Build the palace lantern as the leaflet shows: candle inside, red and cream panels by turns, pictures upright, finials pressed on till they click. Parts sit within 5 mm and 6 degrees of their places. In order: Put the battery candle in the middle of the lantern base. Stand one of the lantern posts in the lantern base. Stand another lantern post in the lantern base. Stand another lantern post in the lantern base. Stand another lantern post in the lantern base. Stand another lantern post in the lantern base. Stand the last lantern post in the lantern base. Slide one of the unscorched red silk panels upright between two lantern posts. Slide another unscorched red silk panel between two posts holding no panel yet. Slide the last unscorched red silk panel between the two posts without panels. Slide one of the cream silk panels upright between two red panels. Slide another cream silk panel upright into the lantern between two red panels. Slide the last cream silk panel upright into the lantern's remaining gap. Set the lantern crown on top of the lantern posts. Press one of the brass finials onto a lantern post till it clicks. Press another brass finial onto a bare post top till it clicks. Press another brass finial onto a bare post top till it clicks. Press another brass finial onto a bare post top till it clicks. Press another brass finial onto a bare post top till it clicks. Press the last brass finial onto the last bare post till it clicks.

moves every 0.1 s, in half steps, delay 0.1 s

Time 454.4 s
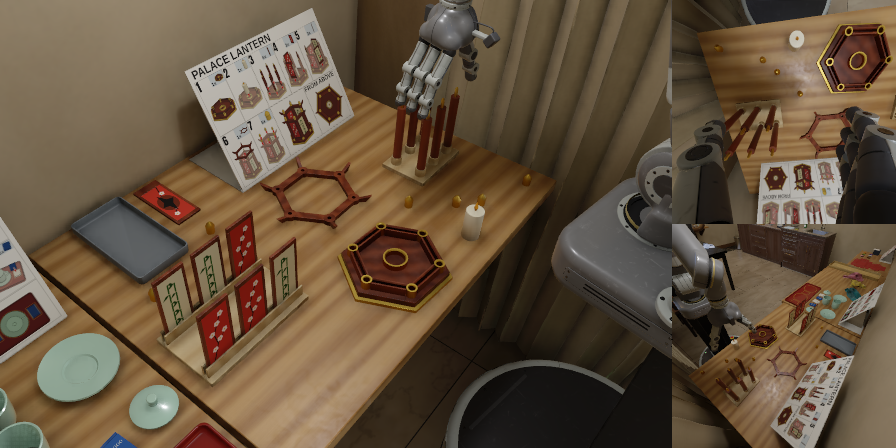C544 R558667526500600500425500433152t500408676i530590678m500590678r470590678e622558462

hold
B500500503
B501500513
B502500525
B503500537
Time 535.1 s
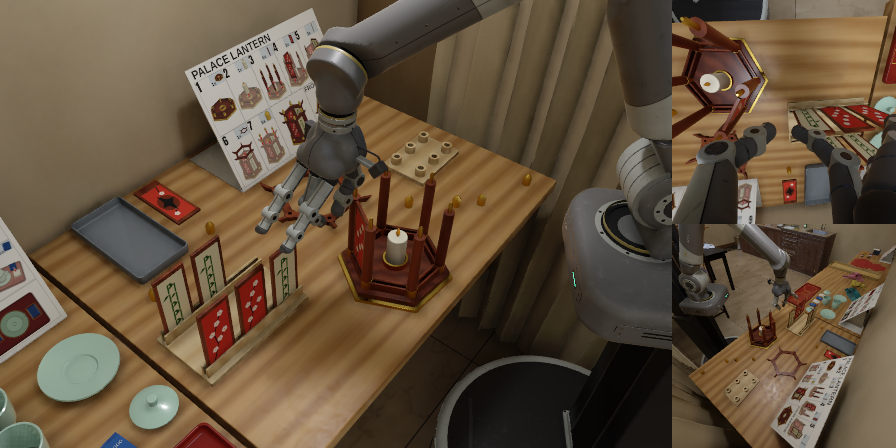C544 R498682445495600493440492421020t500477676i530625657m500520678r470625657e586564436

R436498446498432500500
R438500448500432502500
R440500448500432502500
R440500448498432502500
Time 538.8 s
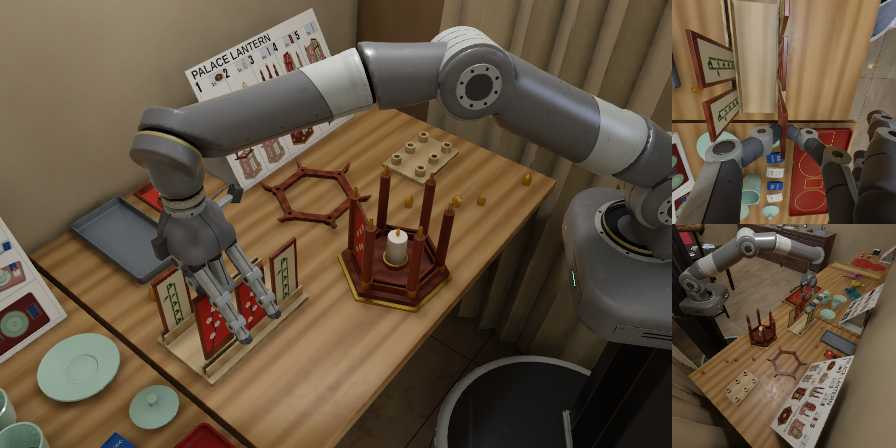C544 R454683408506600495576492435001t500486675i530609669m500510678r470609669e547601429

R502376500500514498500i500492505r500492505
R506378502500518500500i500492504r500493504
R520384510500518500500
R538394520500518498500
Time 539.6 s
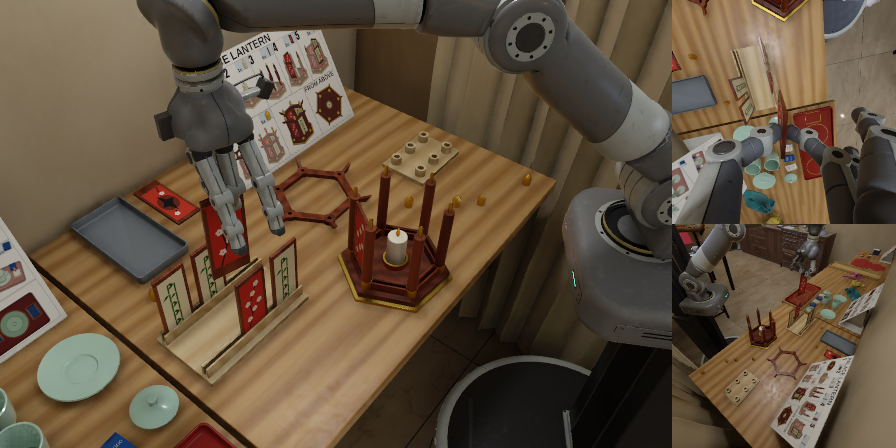C544 R467643415505600493557491419001t500486675i530595676m500510678r470598675e564579432

R586494546500516498500
R594498554500520498500
R600498562500522498500
R602498570500524498500
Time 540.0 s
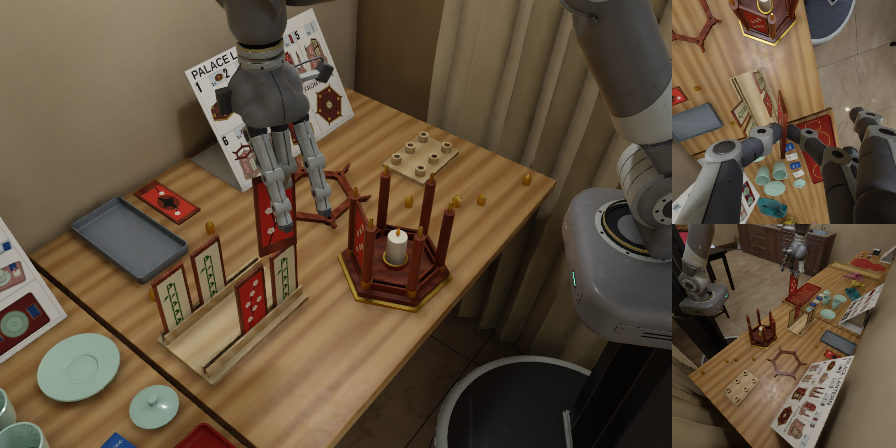C544 R490642427503600492544491410001t500486675i530594677m500510678r470598675e586564436

R600498576500524498500
R594500582500524498500
R588500586500524498500
R582498592500524498500
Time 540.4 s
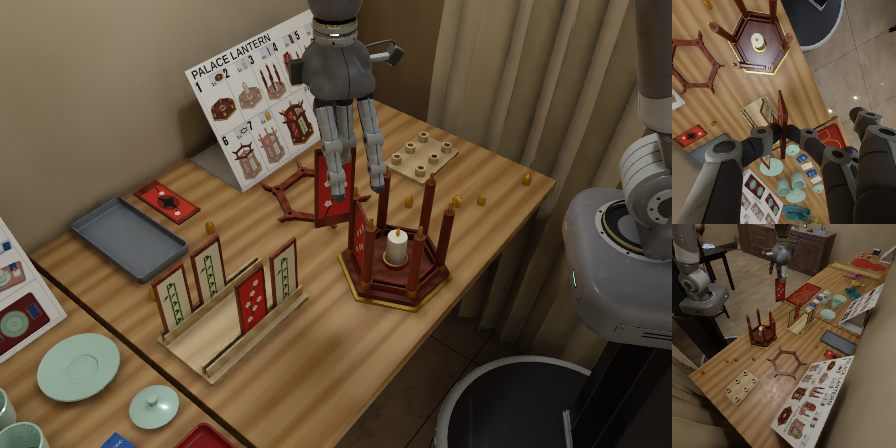C544 R508642443502600491528491405001t500486675i530594677m500510678r470598675e606556437

R576498598500522498500
R570500602500522498500
R566500604500522498500
R564504606502522498500
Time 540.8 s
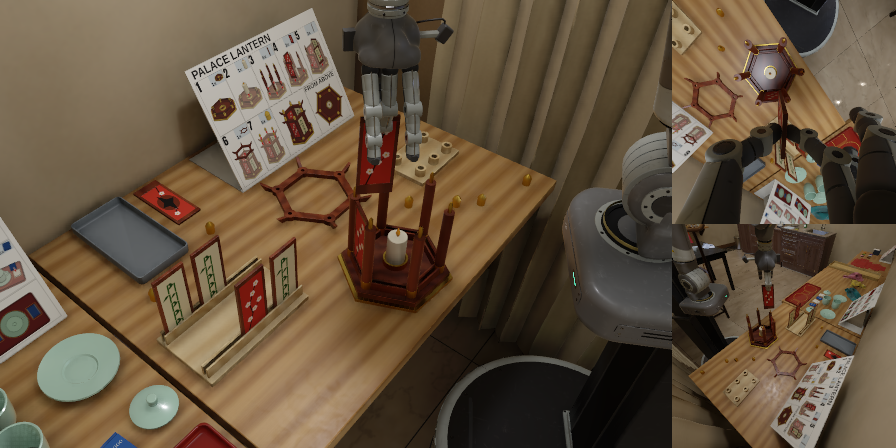C544 R525642464500600490511490401001t500486675i530594677m500510678r470598675e617554438

R562512606502522498500
R556536594500520498500
R544568574500520498500
R528596548502518498500
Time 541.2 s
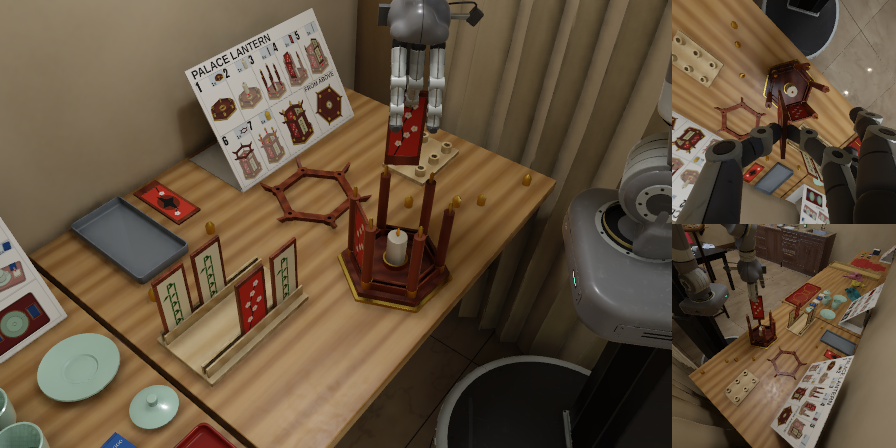C544 R539650487499599490493490401001t500486675i530594677m500510678r470598675e618554440

R514612522502518498500
R504618506502516500500
R500616502502514502500
R500598500502510502500
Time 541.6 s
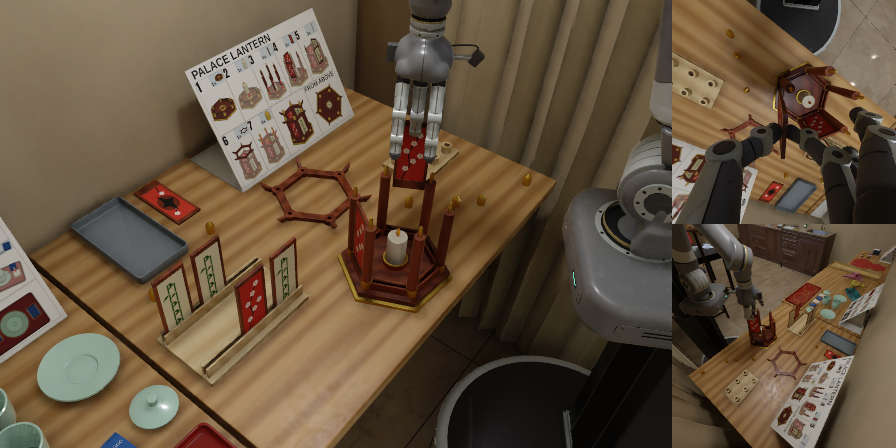C544 R541675491498600490480490403001t500486675i530594677m500510678r470598675e610556446

R500572498502506500500
R498542496502504500500
R498516498
R500502498500500502500
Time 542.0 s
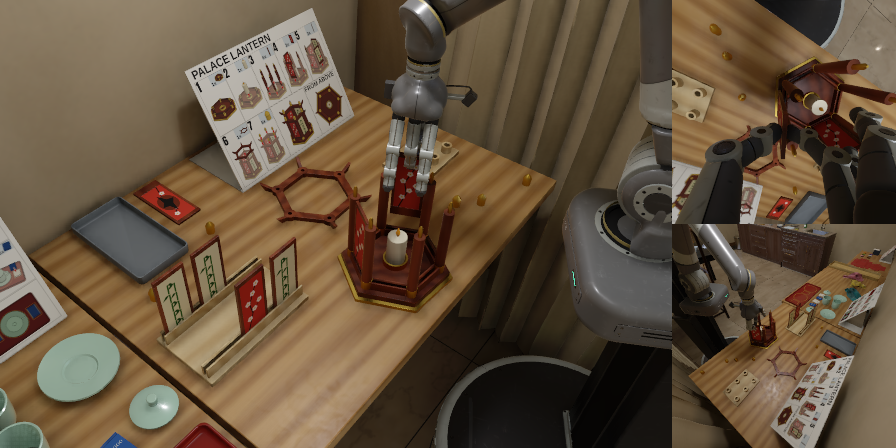C544 R541686491499600491477491403001t500486675i530594677m500510678r470598675e605558448

hold
hold
R496504488
R492510476
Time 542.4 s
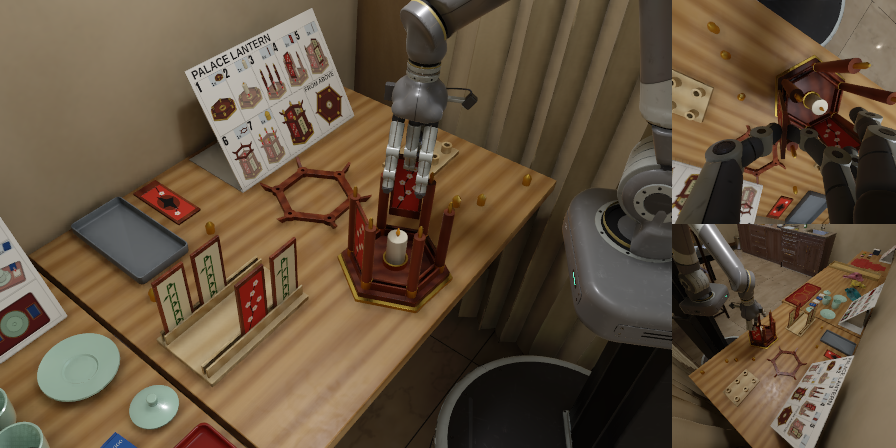C544 R541686490498600491477491403001t500486675i530594677m500510678r470598675e605558448

R494516476502498500500
R496520482
R498522492
R498522498
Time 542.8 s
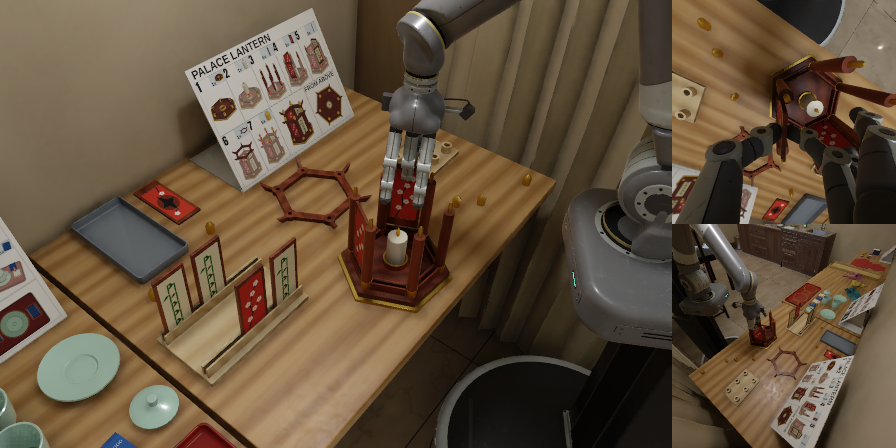C544 R540691486498600492477492403001t500486675i530594677m500510678r470598675e603558448

R500520500
R500520500
R500520500e484504500
R500518500
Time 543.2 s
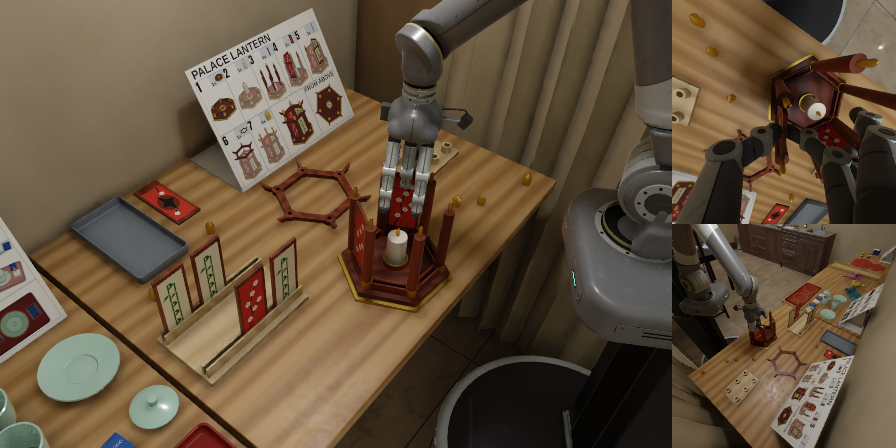C544 R540695486498600492478491403001t500486675i530594677m500510678r470598675e600559449

hold
R502502500
hold
hold
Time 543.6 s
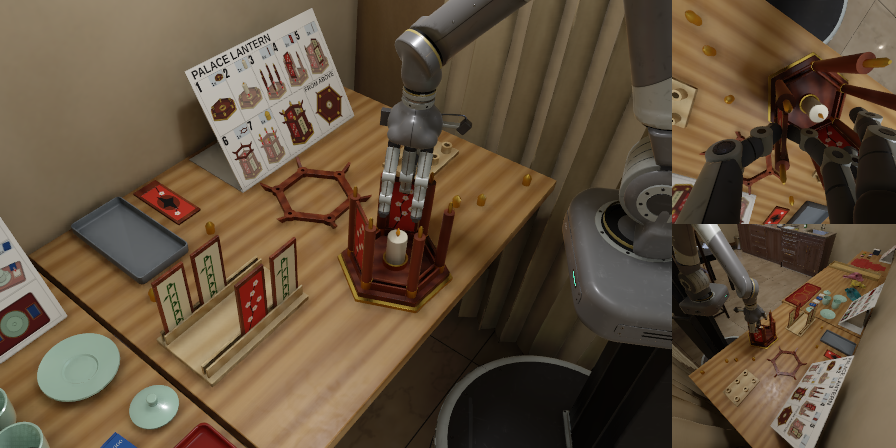C544 R540697486498600492478491403002t500486675i530594677m500511678r470598675e599559449

Rt500506498m500492497
Rt500502499m500497499
Rt500499500m500501500
Rt500498500m500502500
Rt500496500m500503500
Rt500495500m500504500
Rt500494500i500515492m500506500r500513492
Rt500496500i500520488r500516490
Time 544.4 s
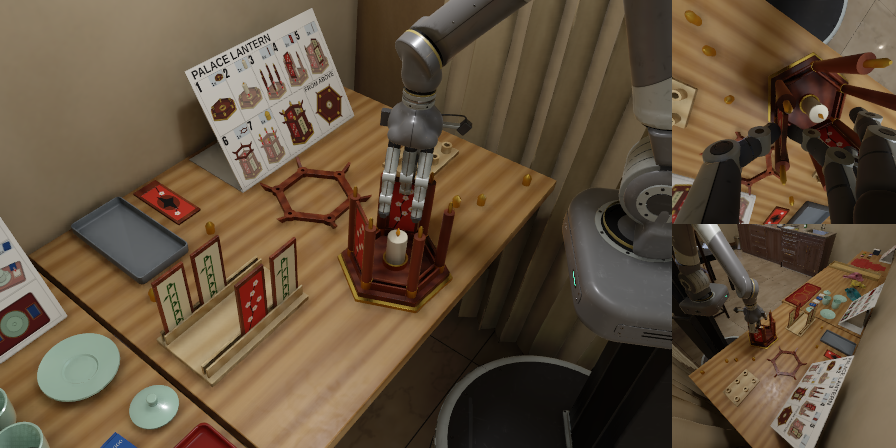C544 R540697486498600492478491403011t500481676i530597676m500515678r470600674e599559449

Ri500521487r500516490
Ri500516489r500516489
R500498500i500512491r500512491
R500486500i500507494r500508493
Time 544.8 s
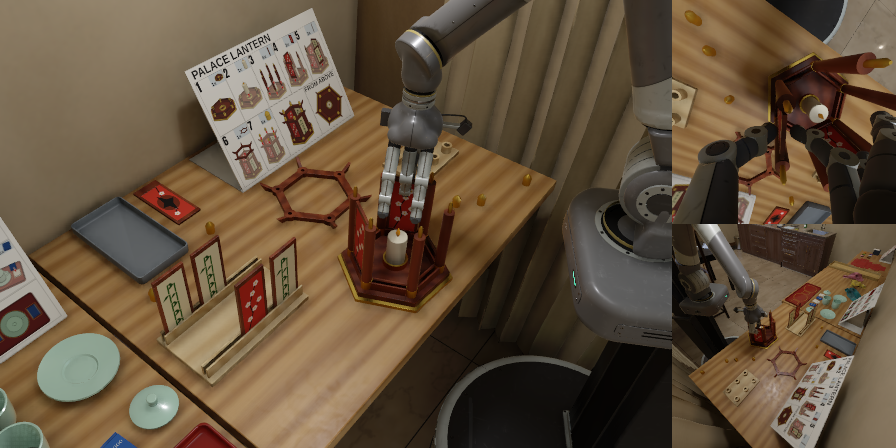C544 R540697486498600492478491403017t500479676i530619662m500519678r470618663e599559449

R500470500i500503497r500504496
R500448500i500503497
R498434500i500505496r500505496
R500438500r500505496
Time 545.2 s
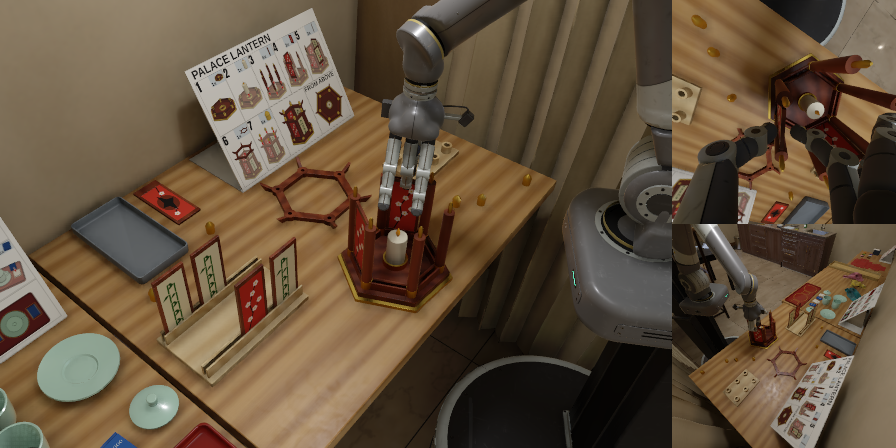C544 R540686486497600492478492403017t500479676i530622660m500519678r470620661e605557446

R500450500i500503497
R500472500
R500492500
hold
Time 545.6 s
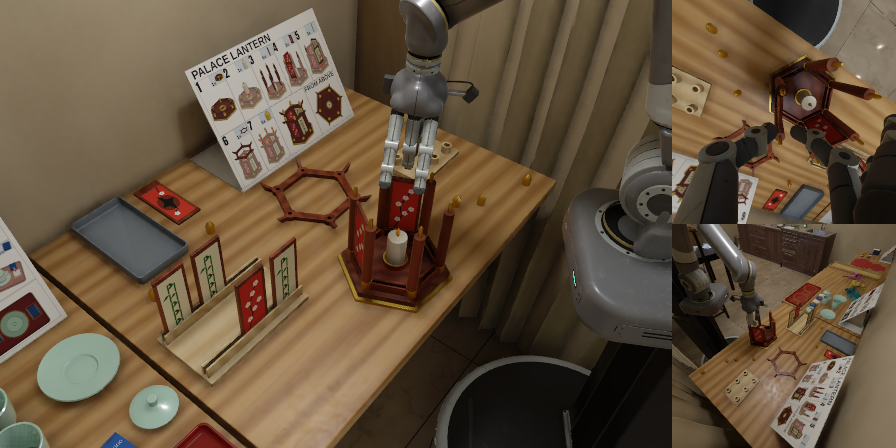C544 R540679485498600492478492403017t500479676i530625657m500519678r470625657e609556444

hold
B499500500
B492500500
B482500500
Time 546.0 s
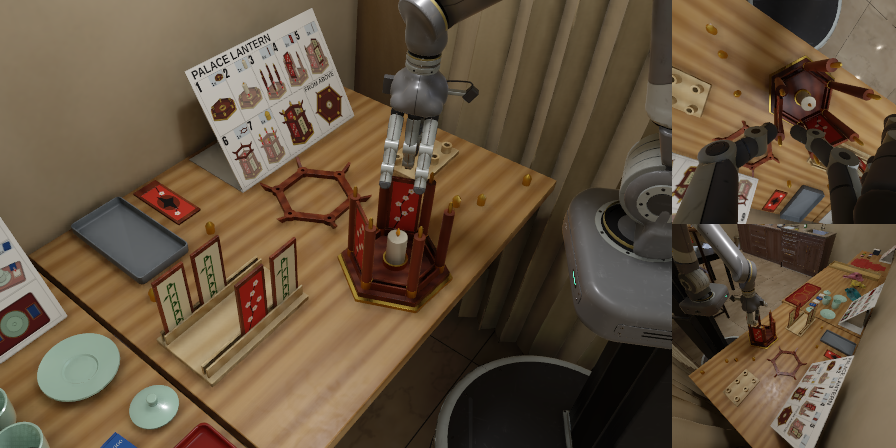C544 R540679485498600492478491403017t500479676i530625657m500519678r470625657e610556444

B478500500
R504498500 B485500501
hold
hold
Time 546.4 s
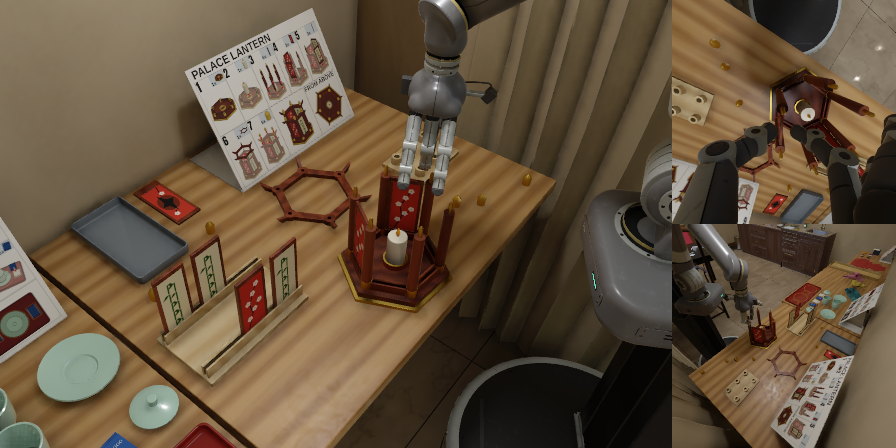C544 R548679484497600492478491403017t500479676i530625657m500519678r470625657e617556443

hold
hold
R482494486500496500500t500499500m500502500
R460488470500488500500
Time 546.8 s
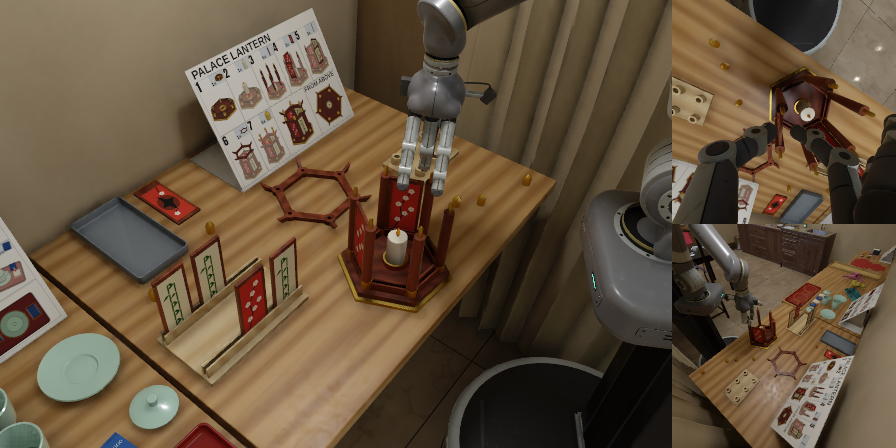C544 R546679483498600492479491403017t500479676i530625657m500519678r470625657e616556443

R436488452500480500500
R418492436500474500500t500499500
R406496430500466500500
R404496426500462500500
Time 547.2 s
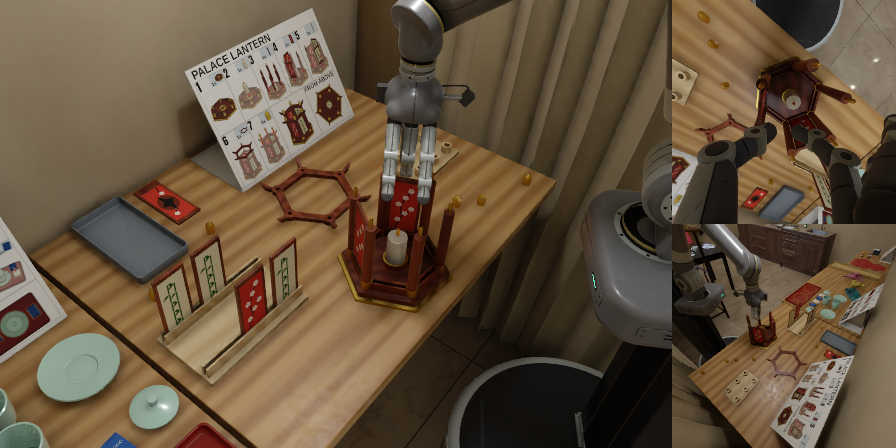C544 R531677472500600492495492400019t500478676i530625657m500520678r470625657e607558442

R404498426500460500500
R402498424500456502500
R402500426500456502500
R404502426498456502500
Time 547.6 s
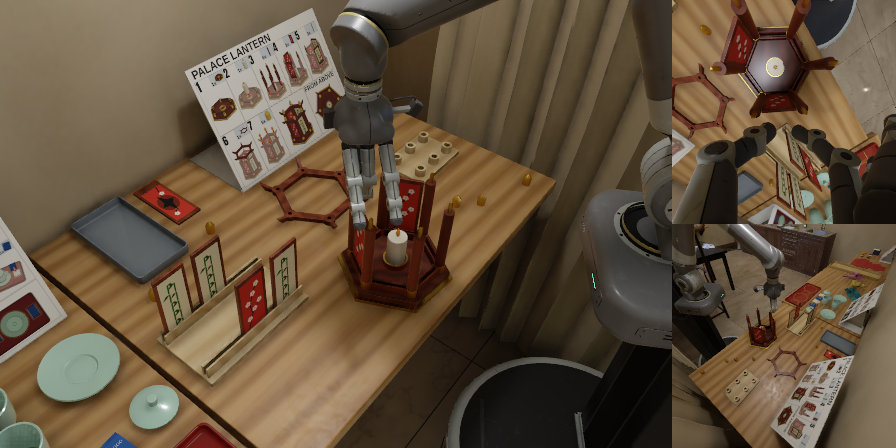C544 R507676454503600492531492405020t500477676i530625657m500520678r470625657e592565442

R402504424498456502500
R402508426500458502500
R404512426500460502500
R406518426500462502500
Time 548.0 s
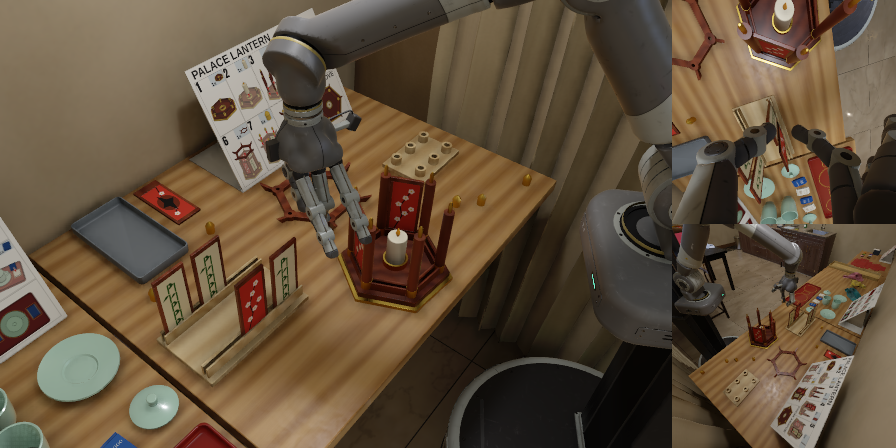C544 R485678437506600493561491421020t500477676i530625657m500521678r470625657e575577440

R412530434500466502500
R422542442500472502500
R448546462500482502500
R474540480500490502500
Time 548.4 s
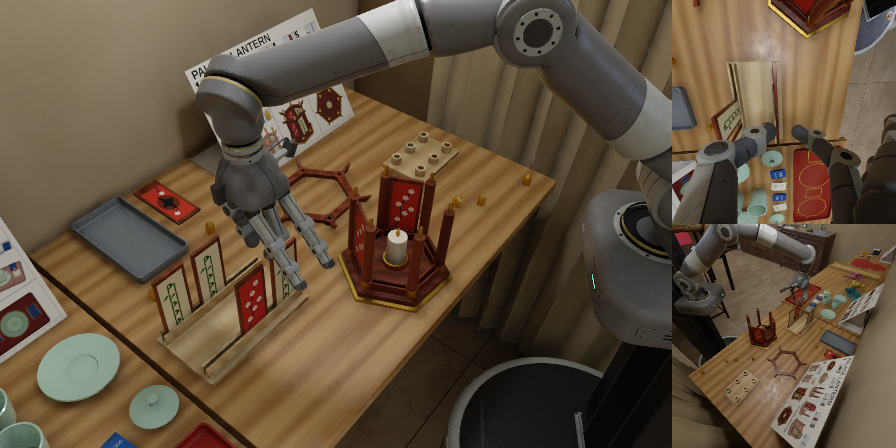C544 R469686424508600495576491436020t500477676i530625657m500521678r470625657e559593435

R492522496
hold
R502500500498500502500
hold
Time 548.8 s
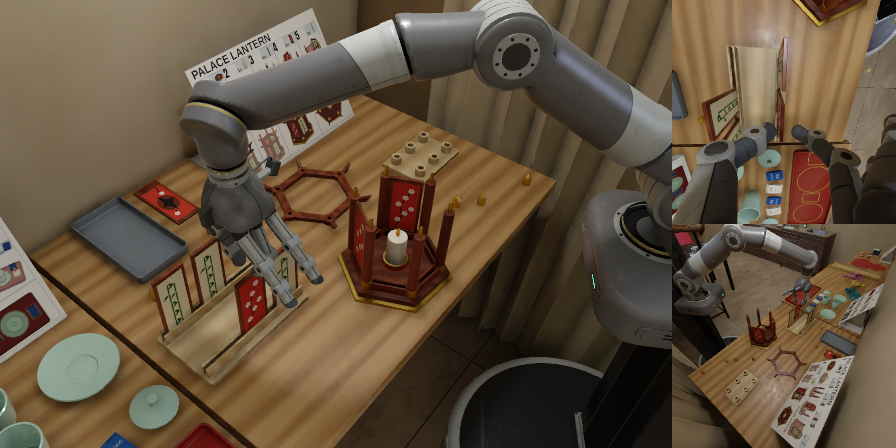C544 R468689424507600494577491437020t500477676i530625657m500521678r470625657e558594435

R500500502
hold
hold
R498520500
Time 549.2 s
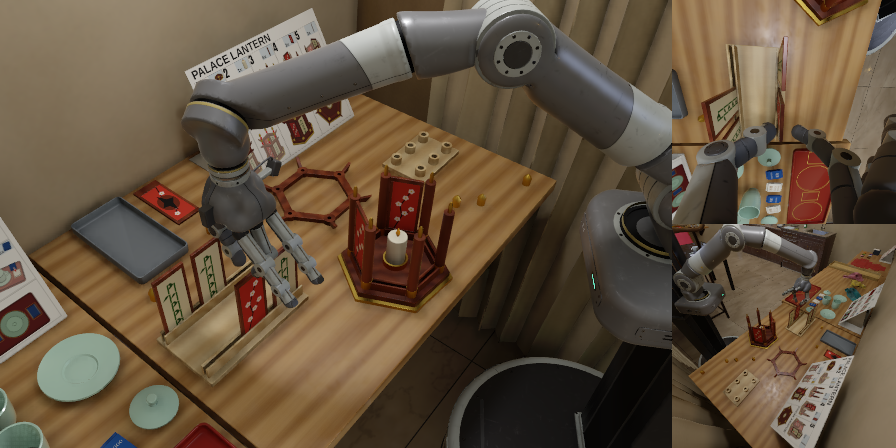C544 R468689424506600494577491437020t500477676i530625657m500521678r470625657e558594435

R498540500
R498546500
R498538502t500504500m500495500
R500522502
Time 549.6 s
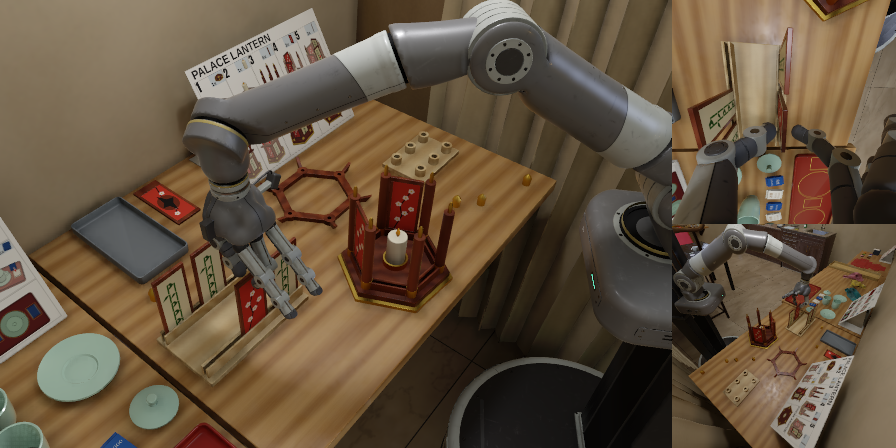C544 R467699424507600494577491437017t500479676i530625657m500519678r470625657e556598436

Rt500504500m500495500
Rt500504500m500494500
Rt500504500m500495500
Rt500504500m500494500
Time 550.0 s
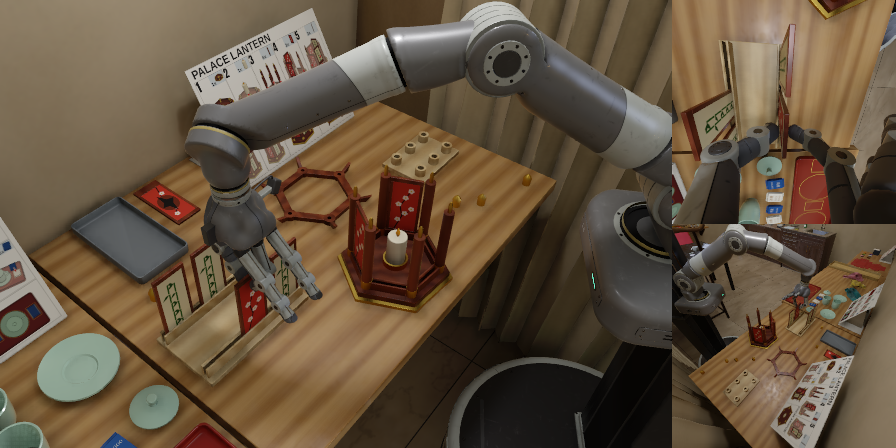C544 R467699424507600494577491437007t500483676i530625657m500513678r470625657e556598436

Rt500504500m500494499
Rt500504500
Rt500502499i500499501m500496498r500499501
Rt500504498i500494505m500492496r500496503
R500498500t500507497i500493506m500488494r500493506
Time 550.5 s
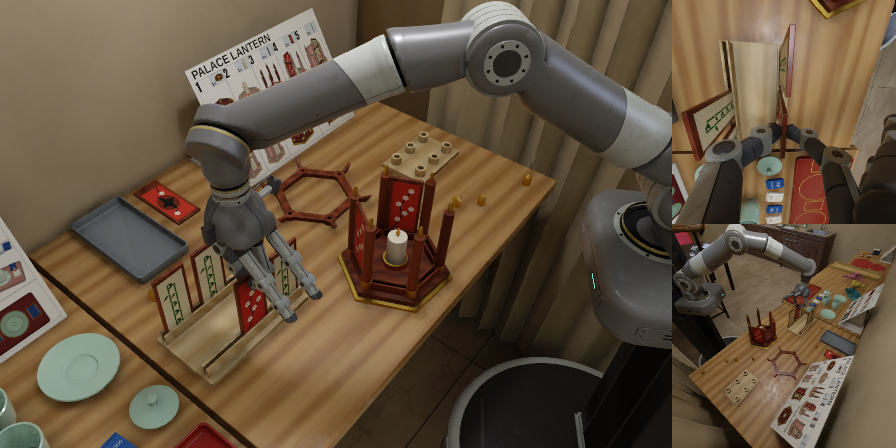C544 R467699424507600494577491437002t500485676i530622659m500510678r470622659e556598436

R500486500i500493506r500493506
R502470500i500492506r500492506
R504452500500502500500i500492506r500492506
R508442500500510500500t500507497i500492506r500492506e518474488
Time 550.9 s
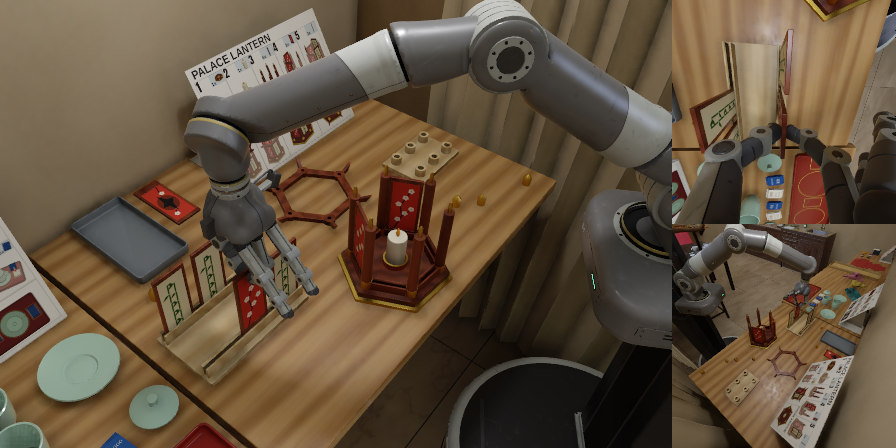C544 R468691424506600494576491436001t500485676i530613666m500510678r470613666e558595436

R532446500500528500500i500492505r500492505e536450488
R562458498500546498500i500492505r500492505e556430494
R580470498500560498500i500492505r500494504
R584484500500566498500i500492504r500493504
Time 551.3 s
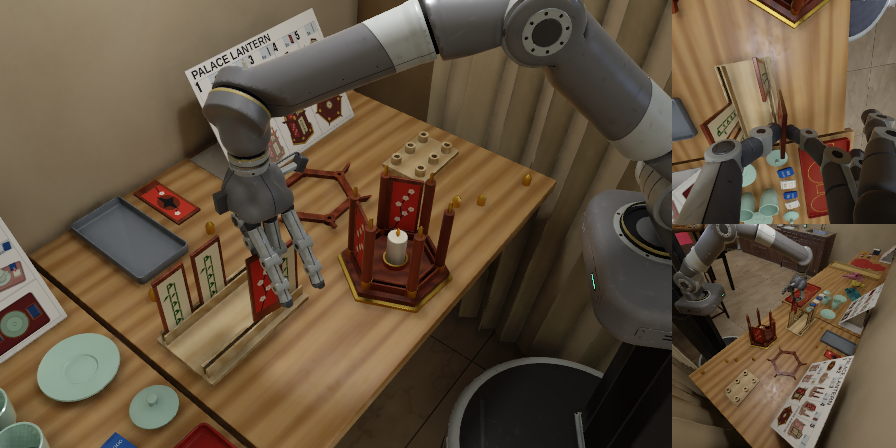C544 R482683424504600492547491412001t500485675i530604672m500510678r470605672e569581434

R580494500500568498500
R576496500500568498500i500496502r500498501
R574498498500568498500i500496502r500498501
R572498498500568500500
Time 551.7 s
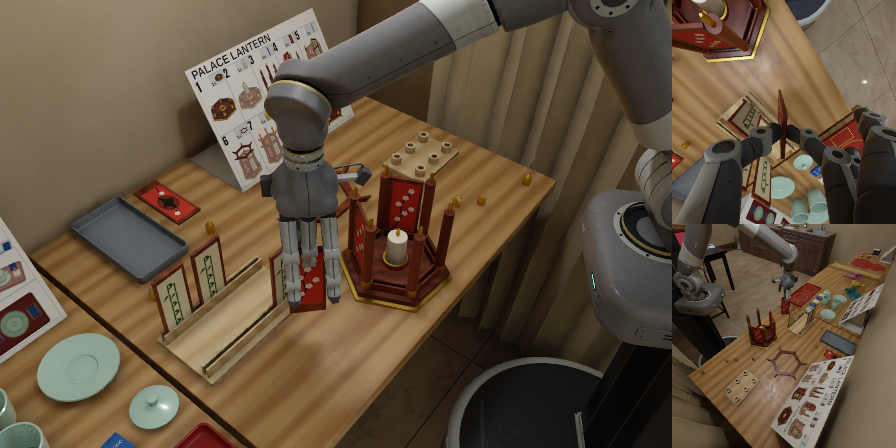C544 R496682423500600491502491400001t500485675i530598675m500510678r470601674e585569431

R568498500500568500500
R568498500500570498500
R566500500500568498500
R564500500500568498500
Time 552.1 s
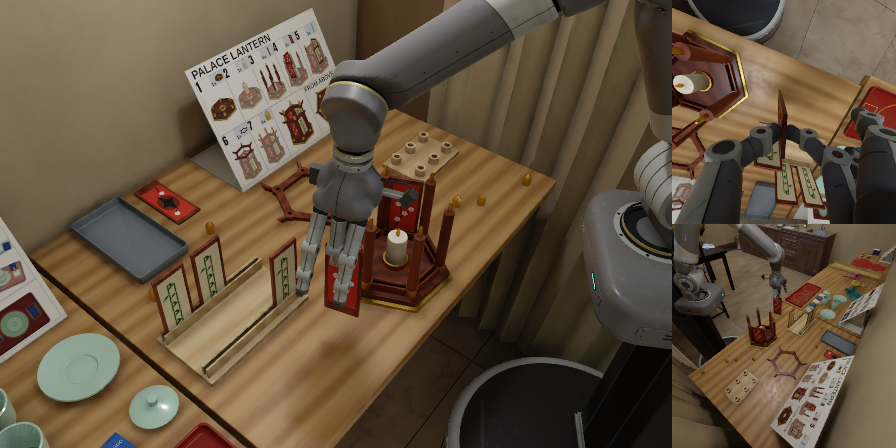C544 R511682423495600492451491413001t500485675i530596676m500510678r470600675e599561428

R564500504500568498500
R564500504500568498500
R566498506500568500500
R566498508500568500500
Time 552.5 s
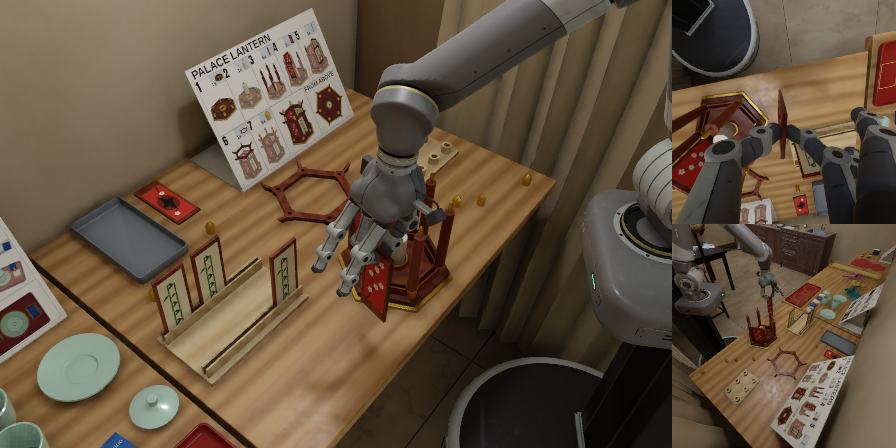C544 R526682424492600496414491451001t500485675i530596676m500510678r470600675e612556428

R566500512500568498500
R564500516500568498500
R564500524500570498500
R564500534500570500500
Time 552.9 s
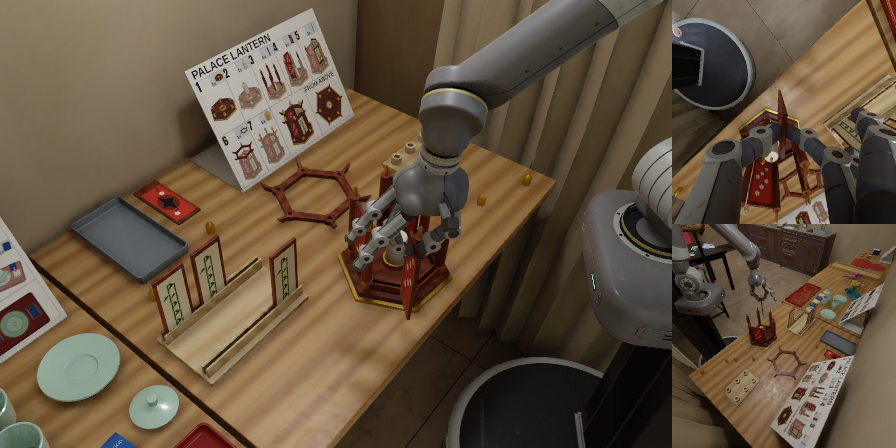C544 R542682429491600501401490509001t500485675i530596676m500510678r470600675e625554430

R558500548500568500500
R550500560500568498500
R540504572500564498500
R530508574502558498500
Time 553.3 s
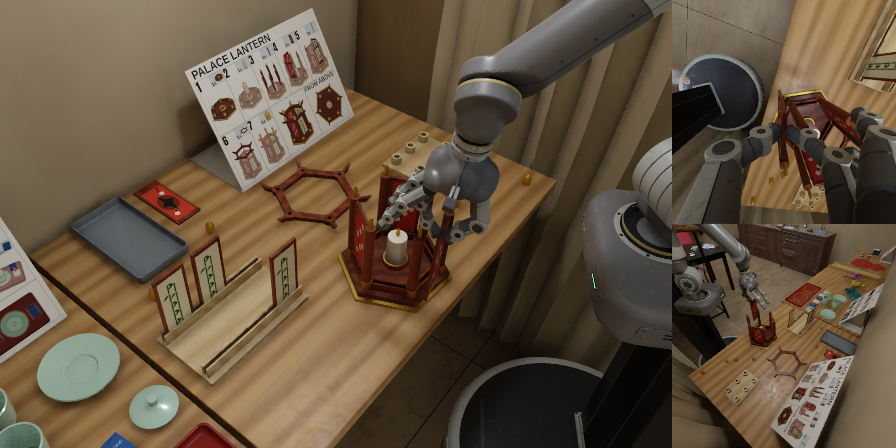C544 R552683441491600504415491551001t500485675i530596676m500510678r470600675e635553433

R514514558502542498500
R500520536500524498500
R496516518502510500500
R498504506502502500500
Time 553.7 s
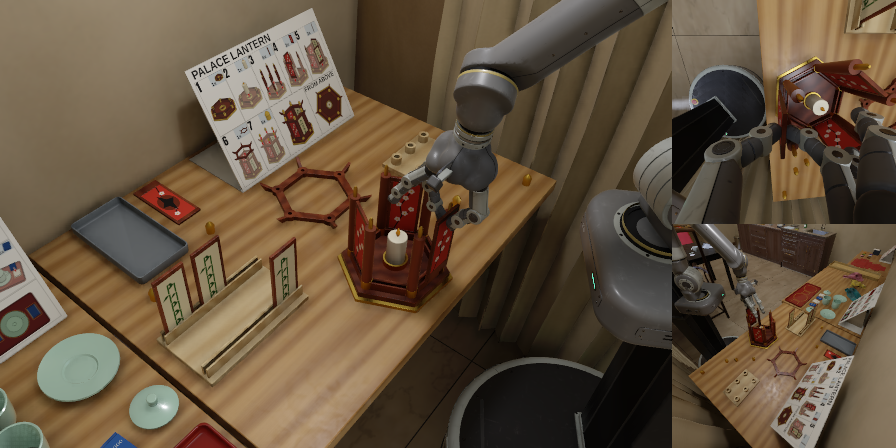C544 R553686450493600506428491569001t500485675i530596676m500510678r470600675e632553433

hold
hold
hold
hold
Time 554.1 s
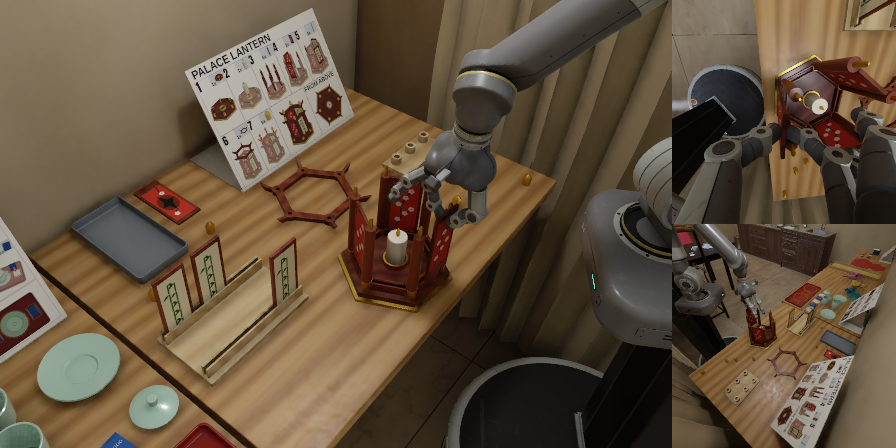C544 R553686450494600507428491568001t500485675i530596676m500510678r470600675e632553433

R490504508
R480510516
R480518516498500500500
R488524512
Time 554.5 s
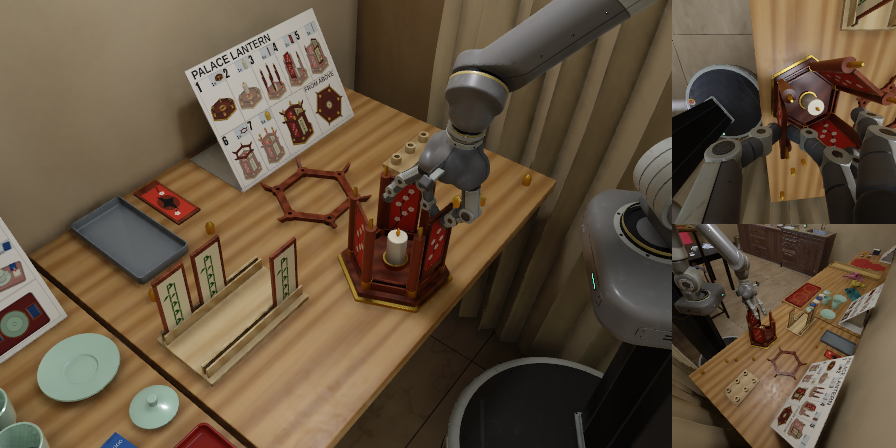C544 R550688453494600506428492568001t500485675i530596676m500510678r470600675e627553433

R496522506
R498520502
R500520500
R500520500
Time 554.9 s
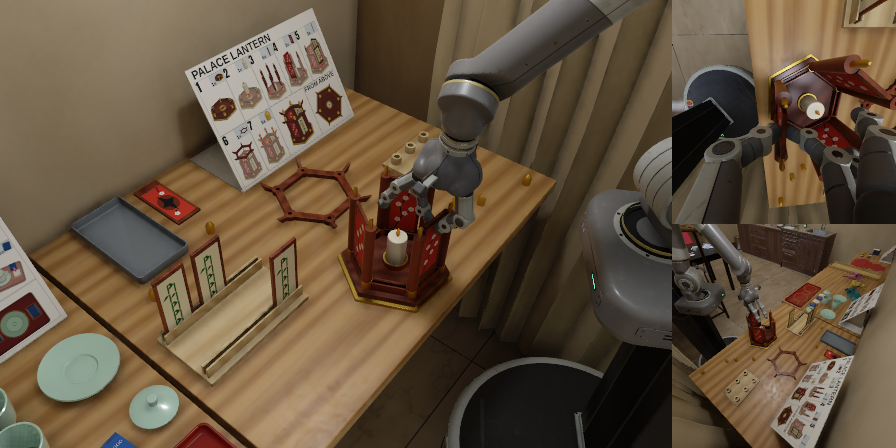C544 R549693453494600506428492569001t500485675i530596676m500510678r470600675e621554433

R502520500
R502518500
R500510500t500507497i500499500m500490496r500499500
hold
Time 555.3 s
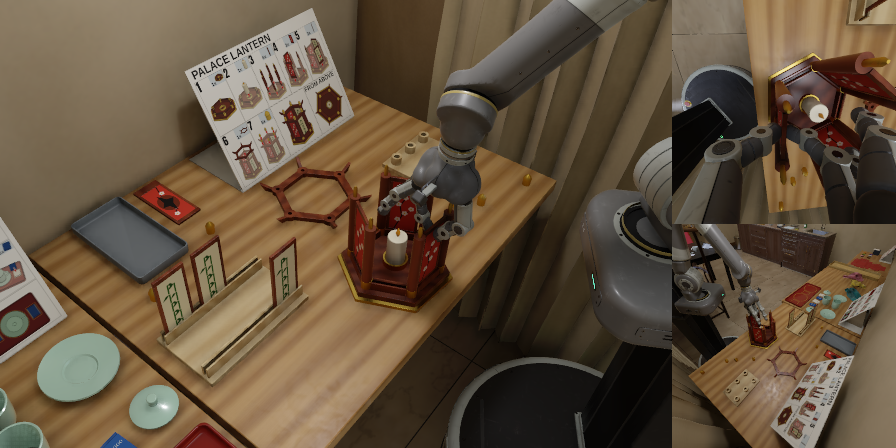C544 R550697453493600506428491569002t500485675i530595676m500511678r470598675e618555433

hold
Rt500503499m500495498
Rt500499500i500501500m500499500
Rt500498500m500501500
Rt500497500m500502500
Rt500496500m500504500
Rt500494500i500508496m500507500r500508496
Rt500496500i500517490r500516491
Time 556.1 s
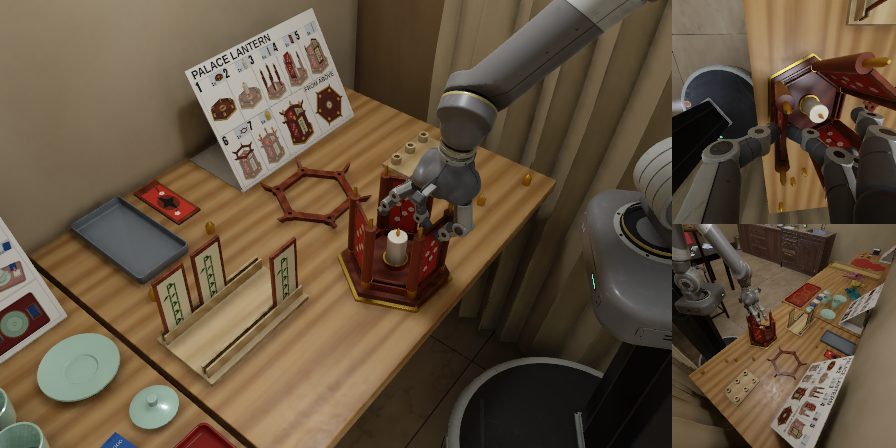C544 R550697453494600506428491569010t500481675i530597676m500514678r470600674e618555433

Ri500517490r500518489
Ri500516489m500502500r500516488
Ri500514490r500511491
R500492500t500498501i500511492m500502500r500508493
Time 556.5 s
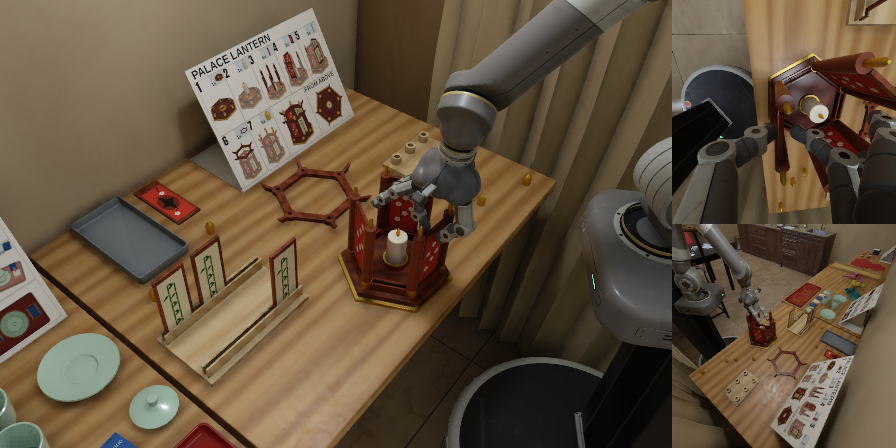C544 R550697453493600506428491569016t500479675i530615665m500518678r470617663e618555432

R500478500i500507494r500508493
R498456500r500505496
R496436500t500499500i500502498
R480428496500498498500
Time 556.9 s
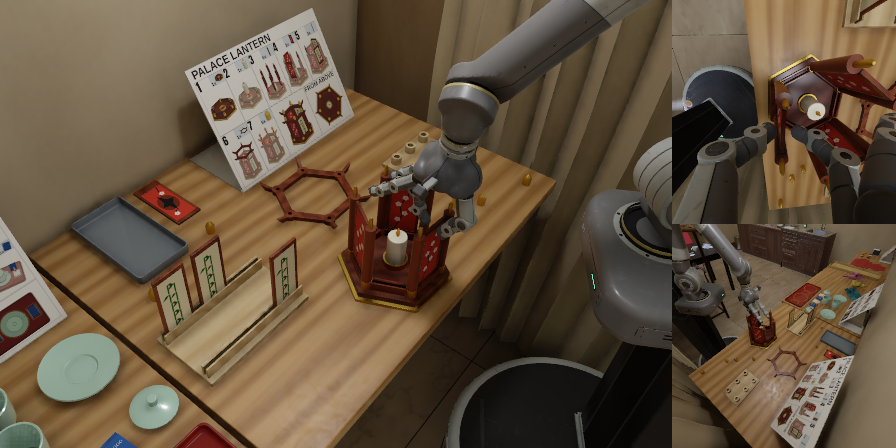C544 R549688453493600506428491569019t500477676i530621660m500520678r470624657e626553433

R456434490i500503497
R428454486500498498500i500504496
R402478482
R390494478500496500500i500503497
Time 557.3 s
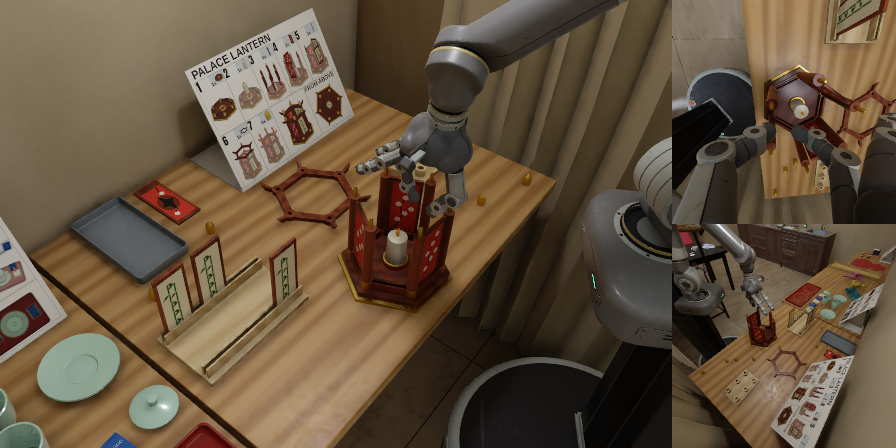C544 R538677451494600506427492568020t500477676i530621660m500520678r470625657e620554432

R386500476
R386500478500496502500e406530478
R386502478500496502500i500503497
R386508476500496502500
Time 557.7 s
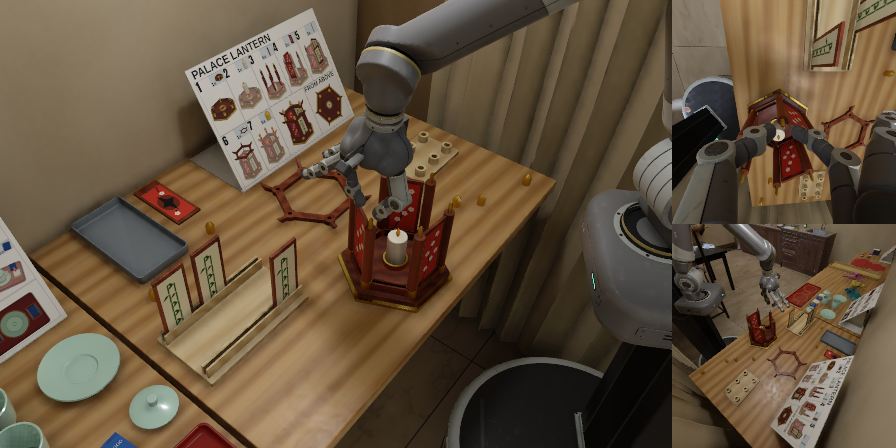C544 R512677446494600506425492565020t500477676i530620661m500520678r470625657e599561428

R388516478500496502500i500503497
R396526482500496502500i500503497
R408540482i500506494
R432546486500498504500
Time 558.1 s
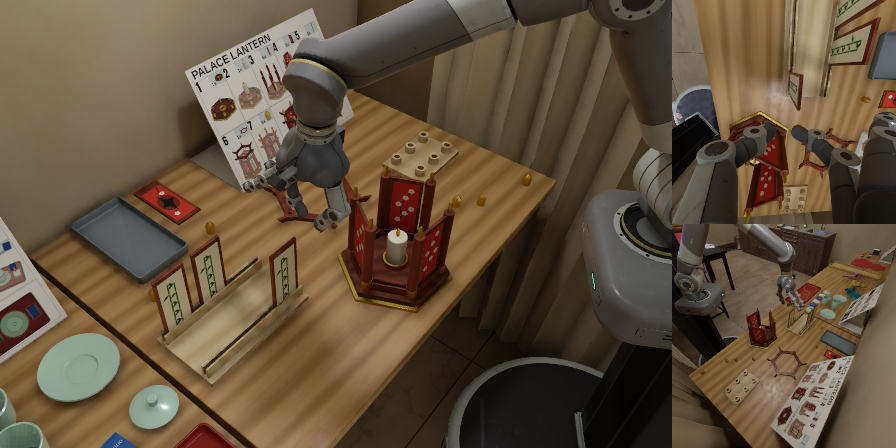C544 R489681442495600506423492563020t500477676i530618663m500520678r470625657e579573425

R462546494
R486532500
R498514502
hold
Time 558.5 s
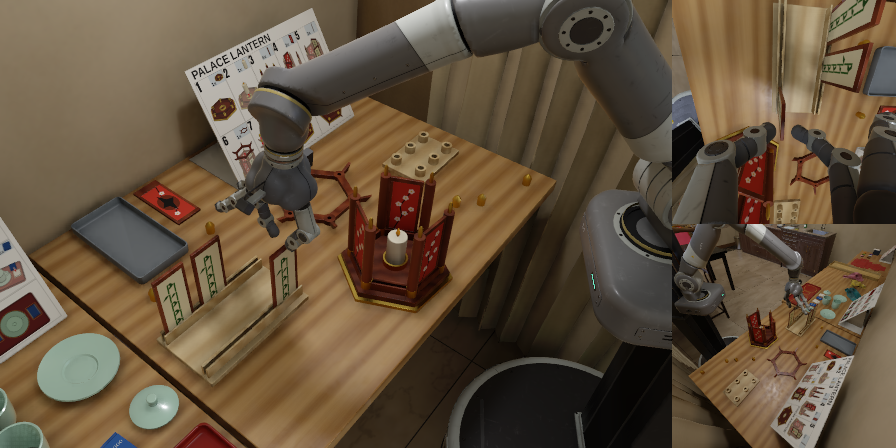C544 R481690440494600506423492563020t500477676i530619662m500520678r470625657e574577425

hold
R500518500
R498538500
R498544500i500503497
